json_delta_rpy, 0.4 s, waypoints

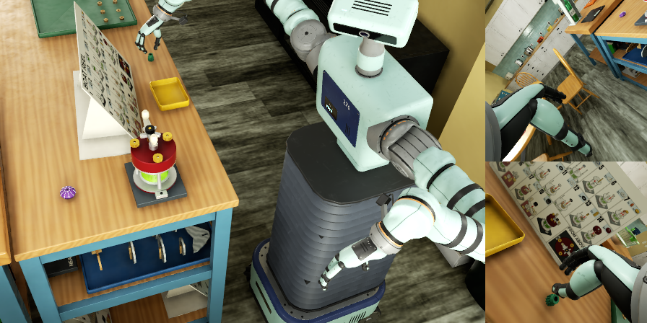R 443 -641 75, 0 1 -100, 100 8 0, 26, tips 12 20 104, 20 58 105, 5 59 105. L 356 447 249, 0 0 -100, -100 0 0, 81, tips 13 10 103, 18 -89 104, 3 -90 105. Base. Camera 841 877 1188, -32 -61 -73, -92 39 8

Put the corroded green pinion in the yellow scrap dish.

{"right": {"position": {"x": -9.9, "y": -36.5, "z": -13.3}, "rotation": {"roll": -0.1, "pitch": 0.0, "yaw": 0.9}, "grip": 0.31, "thumb": {"thumb_x": -0.2, "thumb_y": -0.1, "thumb_z": 0.3}, "index": {"index_x": 0.0, "index_y": 0.1, "index_z": 0.0}, "middle": {"middle_x": 0.0, "middle_y": -0.2, "middle_z": -0.1}}, "left": {"position": {"x": -0.3, "y": 0.1, "z": 0.0}}}
